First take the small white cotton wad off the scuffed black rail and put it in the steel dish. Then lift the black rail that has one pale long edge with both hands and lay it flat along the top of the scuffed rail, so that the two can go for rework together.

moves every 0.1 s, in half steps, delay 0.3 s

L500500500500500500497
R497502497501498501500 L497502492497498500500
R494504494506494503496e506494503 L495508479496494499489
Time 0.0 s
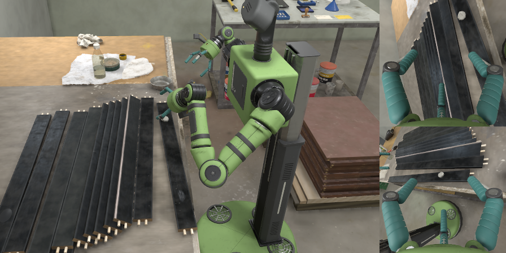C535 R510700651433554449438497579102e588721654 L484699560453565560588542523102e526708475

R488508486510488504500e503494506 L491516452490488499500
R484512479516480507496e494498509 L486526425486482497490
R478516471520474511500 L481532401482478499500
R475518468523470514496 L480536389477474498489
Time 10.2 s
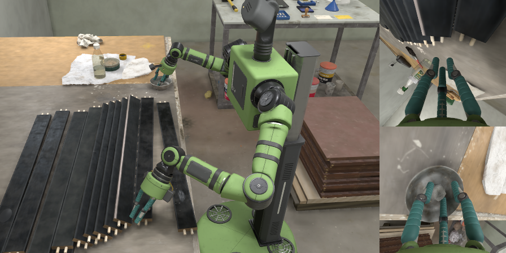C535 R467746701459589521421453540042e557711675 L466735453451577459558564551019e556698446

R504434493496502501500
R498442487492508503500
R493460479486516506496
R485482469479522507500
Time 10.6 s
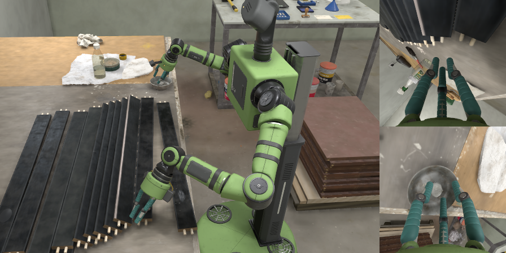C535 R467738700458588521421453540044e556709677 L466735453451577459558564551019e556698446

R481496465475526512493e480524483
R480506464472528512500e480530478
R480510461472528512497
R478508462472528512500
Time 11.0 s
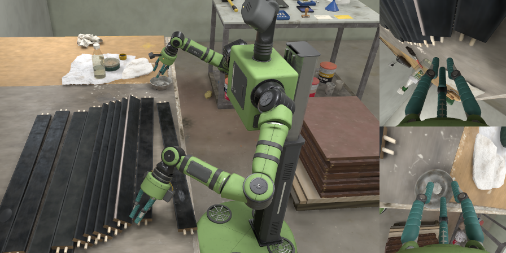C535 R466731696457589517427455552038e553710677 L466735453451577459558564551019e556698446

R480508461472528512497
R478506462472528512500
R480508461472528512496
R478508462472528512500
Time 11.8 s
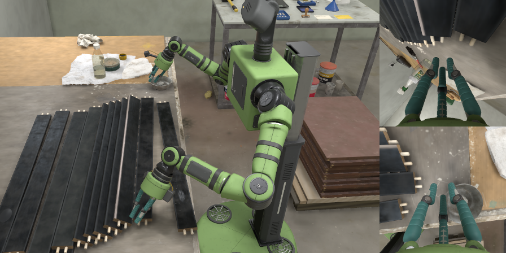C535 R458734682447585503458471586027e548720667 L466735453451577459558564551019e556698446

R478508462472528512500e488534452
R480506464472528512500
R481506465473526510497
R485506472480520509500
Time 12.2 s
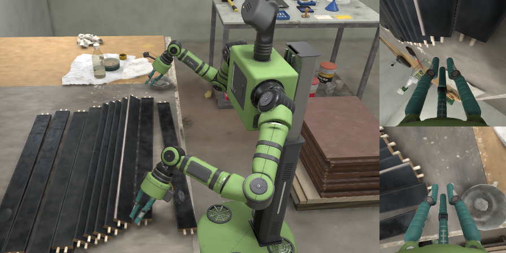C535 R454735675441581498476484596021e546725660 L466735453451577459558564551019e556698446

R490504482486514506500
R494502492
R497500497497502503500
R499500499499500501500
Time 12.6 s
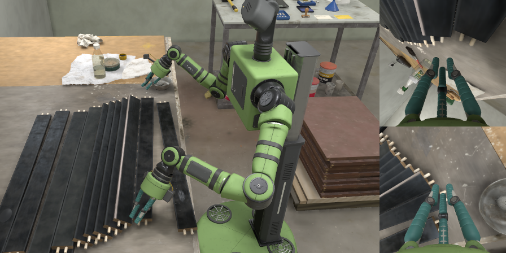C535 R451736669436577496491498600018e544730653 L466735453451577459558564551019e556698446

hold
hold
R489506500 L489504497
R473510499 L474510492
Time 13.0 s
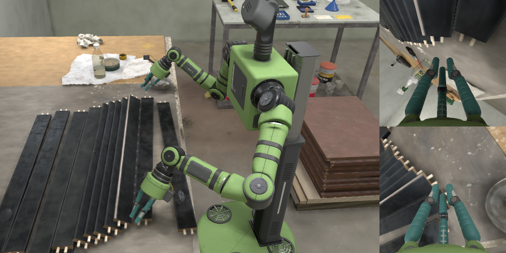C535 R451736669435576495493500600018e544730653 L466735453451577459558564551019e556698446

R453518497 L455518487
R438524495 L442524483
R438528495 L440528484
R446528495e463498489 L449528487
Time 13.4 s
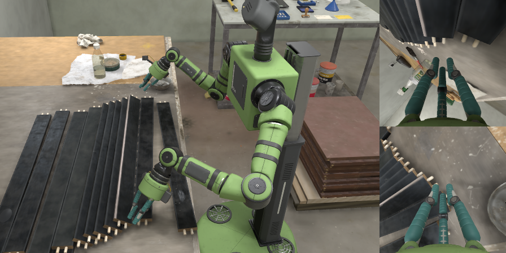C535 R447738668435576495493500600018e541729653 L462737452451577459558564551019e554699448

R466526495 L466526492
R480524492 L482522499
R491514486 L490516507
R498508482 L496508516
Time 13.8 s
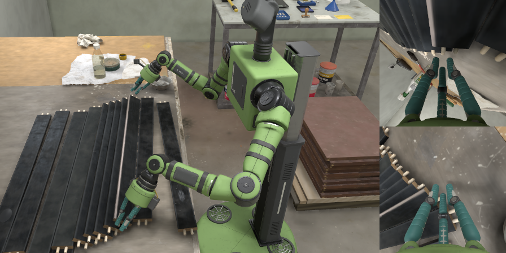C535 R437743668435576495493500600018e535729651 L453742450451577459558564551019e547701452

R501502479 L498504520
R502502477 L500500520
R501500479 L499500518
R500500483 L499500513
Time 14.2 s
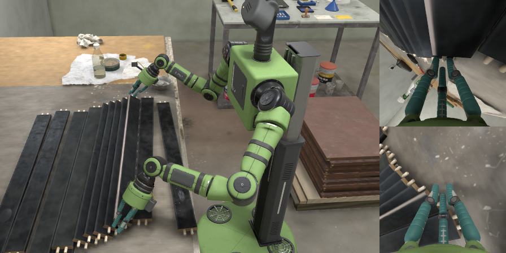C535 R436745665435576495493500600018e535730650 L451744452451577459558564551019e546702453

L499500510
R500500494500500500482 L499500507500500500481
R501502496 L500502506
R503504494 L500504506
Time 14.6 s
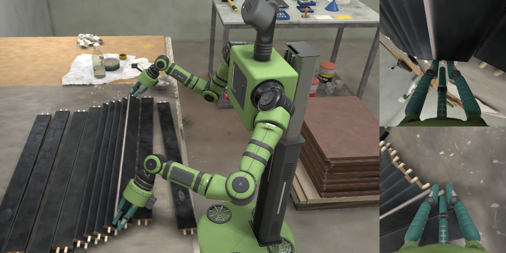C535 R436745662435576495493500600018e535730648 L451744454451577459558564551019e545703454

L501504504
hold
hold
hold
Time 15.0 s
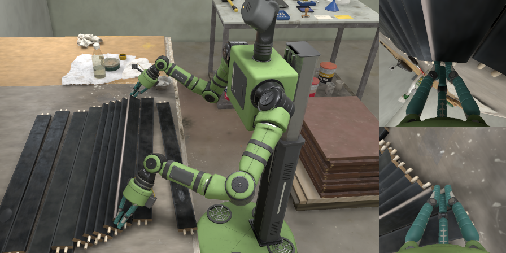C535 R436745661435576496493500600011e536731648 L451744455451577458558564551011e545703454

R500494494 L499496504
R500486494 L499486504
R501468496 L501470504501500499500
R506452494500498497500e480488509 L510454504501500496500
R521438493500496489500e478478526 L534442502503500489500
R538434489500496480500e484462554 L561438500504498482500
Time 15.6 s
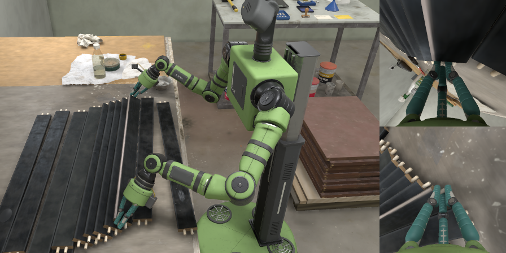C535 R436744661435576496493500600011e535730649 L451744455452577458558564551011e545703454

R556440485502494472500e496448576 L589444497504496473500
R572450483502494466500e506438586 L612454497504496467500
R583470483504492465500e517438583 L624472495505496463500
R590488481502492463500e527440576 L631488496505494463500e549462464
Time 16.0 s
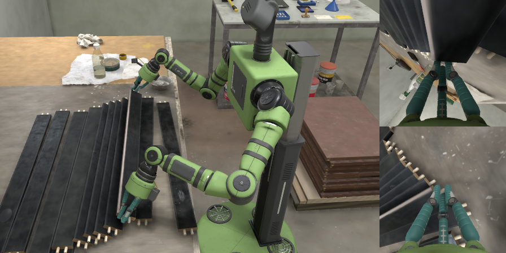C535 R440734660441581496492499600011e532725656 L458735454458581459562558552011e547698450

R592506480502492463500e535446564 L633506495505494463500
R589522480501494465500e539448557 L630518495505494466500
R582542482501494467500e542454549 L619536495504496467500
R572556483502494472500e542458540 L603550497504496470500
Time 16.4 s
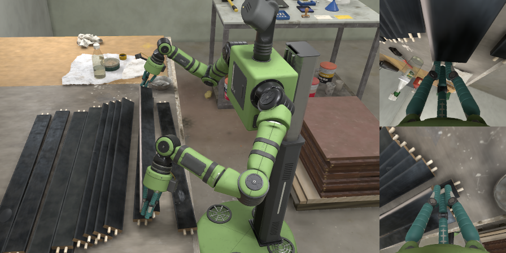C535 R455730658460591497488499599011e537714670 L480730453478589460571543556011e555691444

R552562486501496479500e533462532 L575558500502496477500
R532560490501496484500e522468524 L548556502504498484500
R515548493498498490500e512482514 L524544504
R507534496 L509532506503500497500
